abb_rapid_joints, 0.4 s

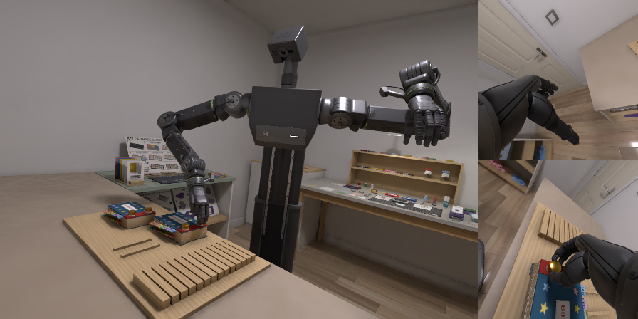R joints 11 72 -61 125 27 -30 25, 323 -216 75, -1 0 -100, 72 69 -1, 18, tips 10 25 104, 21 55 105, 5 56 105, -8 36 47, -18 35 43. L joints -49 82 72 133 80 -80 36, 396 359 419, 0 0 -100, -100 0 0, 81, tips 13 10 103, 18 -89 104, 3 -90 105, -11 -90 102, -24 -88 86. Torso joints 846. Base. Camera 1102 124 400, -96 -27 -12, -29 95 10
T_ROB_R: MoveAbsJ [11.4,72.4,-61.0,125.1,27.4,-30.5,25.2], vmax, fine, tool0;
T_ROB_R: g_MoveTo 17.8;
T_ROB_R: Set_thumb [9.7,25.1,103.6];
T_ROB_R: Set_index [20.7,55.2,105.0];
T_ROB_R: Set_middle [5.2,55.9,104.8];
T_ROB_R: Set_ring [-8.1,35.6,47.2];
T_ROB_R: Set_little [-18.5,35.0,42.5];
T_ROB_L: MoveAbsJ [-48.6,82.4,71.6,132.7,80.1,-80.2,36.0], vmax, fine, tool0;
T_ROB_L: g_MoveTo 80.6;
T_ROB_L: Set_thumb [12.6,10.4,103.3];
T_ROB_L: Set_index [17.7,-89.1,104.2];
T_ROB_L: Set_middle [3.3,-89.6,105.2];
T_ROB_L: Set_ring [-10.5,-90.1,102.1];
T_ROB_L: Set_little [-23.6,-87.9,85.7];
Set_torso [846.0];
Set_base [0.0,0.0,0.0];

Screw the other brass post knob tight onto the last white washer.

T_ROB_R: MoveAbsJ [-5.3,59.2,-47.5,131.7,-4.4,-64.4,72.0], vmax, fine, tool0;
T_ROB_R: g_MoveTo 3.4;
T_ROB_R: Set_thumb [15.5,37.9,100.8];
T_ROB_R: Set_index [18.7,50.6,103.1];
T_ROB_R: Set_middle [5.2,50.2,102.9];
T_ROB_R: Set_ring [-8.2,35.7,47.1];
T_ROB_R: Set_little [-18.3,35.0,42.4];
T_ROB_L: MoveAbsJ [-48.5,82.5,71.7,132.5,80.2,-80.3,36.0], vmax, fine, tool0;
Set_torso [844.8];
Set_base [-0.1,0.1,0.0];
